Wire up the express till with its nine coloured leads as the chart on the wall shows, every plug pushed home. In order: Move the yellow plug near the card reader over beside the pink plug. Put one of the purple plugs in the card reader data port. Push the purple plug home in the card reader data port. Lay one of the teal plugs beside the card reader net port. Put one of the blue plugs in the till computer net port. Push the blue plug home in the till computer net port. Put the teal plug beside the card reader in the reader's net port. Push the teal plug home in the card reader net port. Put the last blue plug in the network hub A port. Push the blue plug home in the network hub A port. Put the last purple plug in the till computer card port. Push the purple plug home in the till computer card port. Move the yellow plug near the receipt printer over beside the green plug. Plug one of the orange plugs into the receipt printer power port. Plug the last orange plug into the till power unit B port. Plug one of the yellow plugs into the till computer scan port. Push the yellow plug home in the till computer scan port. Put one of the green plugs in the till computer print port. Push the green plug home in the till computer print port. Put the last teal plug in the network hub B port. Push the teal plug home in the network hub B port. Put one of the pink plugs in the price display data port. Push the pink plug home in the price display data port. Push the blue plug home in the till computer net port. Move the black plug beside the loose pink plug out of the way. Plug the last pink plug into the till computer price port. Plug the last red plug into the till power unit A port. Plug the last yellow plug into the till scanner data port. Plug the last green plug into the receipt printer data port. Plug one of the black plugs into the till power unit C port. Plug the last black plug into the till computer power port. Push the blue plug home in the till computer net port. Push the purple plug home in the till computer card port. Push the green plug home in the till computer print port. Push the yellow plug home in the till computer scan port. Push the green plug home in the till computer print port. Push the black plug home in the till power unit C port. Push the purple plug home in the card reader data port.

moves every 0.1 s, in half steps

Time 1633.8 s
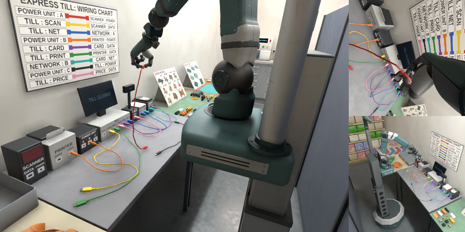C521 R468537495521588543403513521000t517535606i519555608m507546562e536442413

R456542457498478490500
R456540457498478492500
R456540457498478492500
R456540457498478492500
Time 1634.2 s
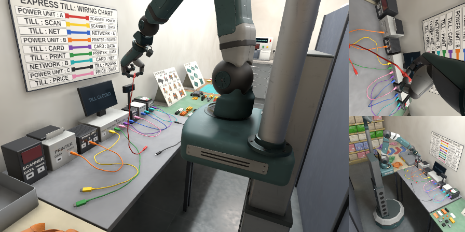C521 R460546487520587545402520505000t517535606i519555608m507546562e530443417

R456540457498478492500
R458542455498478490500
R460542454500478490500
R460540454500478492500
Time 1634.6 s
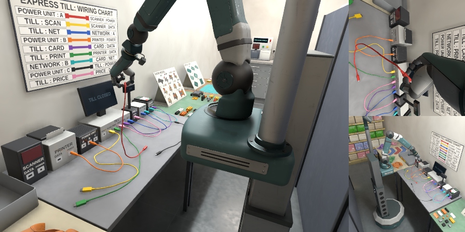C521 R450556478519586548405528486000t517535606i519555608m507546562e523445420

R458540455500476492500
R460540454500476492500
R462540454502476491500
R464540453502476491500
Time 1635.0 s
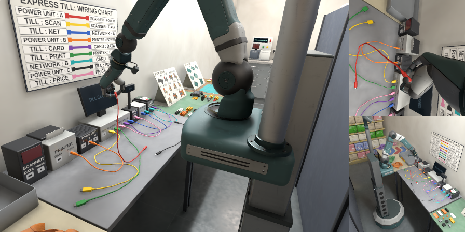C521 R441564469516584551411535470000t517535606i519555608m507546562e514448422

R463540451502476491500
R461542452502476491500
R461542452502474491500
R464540453502474493500
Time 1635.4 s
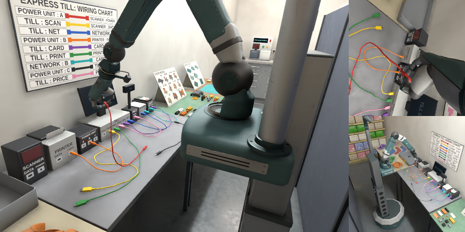C521 R433573459511583555421541455000t517535606i519555608m507546562e504453422

R466538453502476493500
R466538453502476493500
R467540452502476493500
R468538454502478493500
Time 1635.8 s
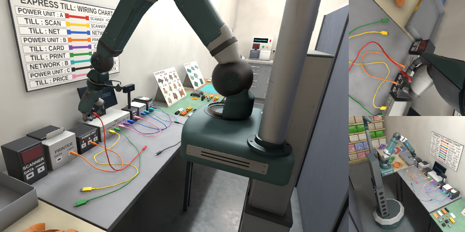C521 R426582450506581558433546442000t517535606i519555608m507546562e495458421

R470536454502478493500
R472536455502480493500
R472536455502480493500
R473536457502480493500
